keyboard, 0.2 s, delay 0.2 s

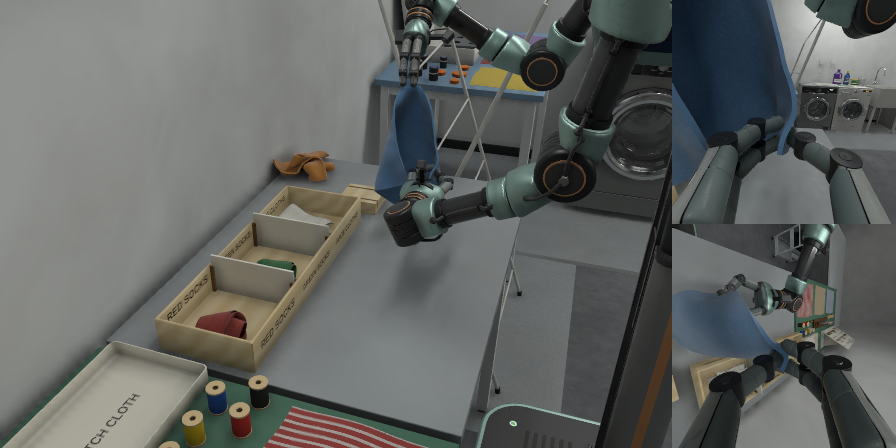R 152 430 1367, -18 61 -77, -20 -79 -58, 0, tips 0 -8 146, 12 5 148, -12 5 147. L 208 618 1297, 35 1 94, 94 0 -35, 0, tips 0 7 144, 12 -8 145, -12 -8 146. Base. Camera 800, -1 50 87, 100 1 0

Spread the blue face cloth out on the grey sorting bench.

R> d7 f4 w3 i1 e5 l3 L> a4 r5 s11 k3 q1 j2
